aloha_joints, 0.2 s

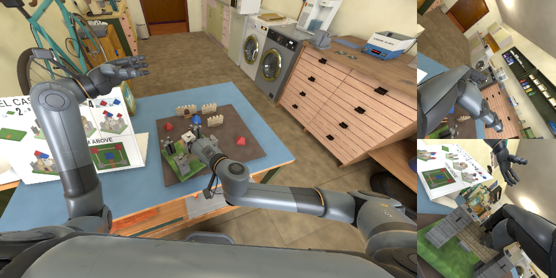R joints 30 46 -76 129 -31 -48 66, 432 70 124, 54 27 -80, 52 64 57, 7, tips 17 35 124, 25 59 125, 6 59 125, -13 41 60. L joints 12 22 24 132 70 -69 78, 547 239 395, 27 -96 3, -95 -26 15, 96, tips 17 13 122, 29 -106 123, 6 -107 125, -18 -107 121. Torso joints 774. Base. Head 3 52. Camera 125 4 590, 62 4 -78, 6 -100 0
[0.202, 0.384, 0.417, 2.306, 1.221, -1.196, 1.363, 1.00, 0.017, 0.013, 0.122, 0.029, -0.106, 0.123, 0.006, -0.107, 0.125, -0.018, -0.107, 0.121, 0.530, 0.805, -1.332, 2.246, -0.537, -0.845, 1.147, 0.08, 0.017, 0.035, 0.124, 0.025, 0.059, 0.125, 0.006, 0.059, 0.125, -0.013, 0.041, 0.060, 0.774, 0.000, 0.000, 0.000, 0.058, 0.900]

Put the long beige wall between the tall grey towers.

[0.201, 0.383, 0.416, 2.306, 1.220, -1.195, 1.362, 1.00, 0.017, 0.013, 0.122, 0.029, -0.106, 0.124, 0.006, -0.107, 0.125, -0.018, -0.107, 0.121, 0.489, 0.794, -1.338, 2.178, -0.624, -0.786, 1.203, 0.00, 0.017, 0.039, 0.123, 0.024, 0.054, 0.124, 0.006, 0.056, 0.123, -0.013, 0.041, 0.061, 0.774, 0.000, 0.000, 0.000, 0.058, 0.900]
